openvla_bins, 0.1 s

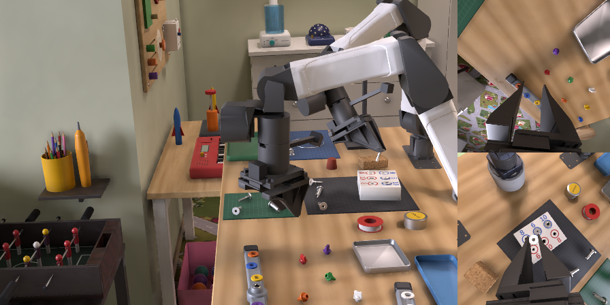R 363 -13 1474, 41 89 -17, -55 9 -83, 17. L 117 105 1171, 2 94 34, 64 25 -73, 36. Camera 580, -5 -95 -32

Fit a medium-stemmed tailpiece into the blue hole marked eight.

130 130 130 127 141 121 22 128 128 128 128 128 128 120
